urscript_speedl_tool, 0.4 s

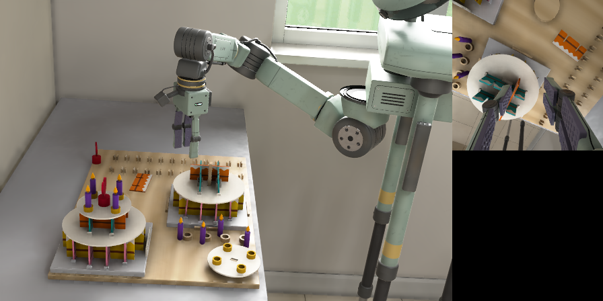R -45 610 1306, 0 100 1, -47 -1 88, 50. Camera 1570, 3 43 90, 100 -7 0

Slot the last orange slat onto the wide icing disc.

speedl(in_tool([0.050, 0.086, 0.059, 0.01, 0.00, -0.72]), a=5)
rq_move(149)
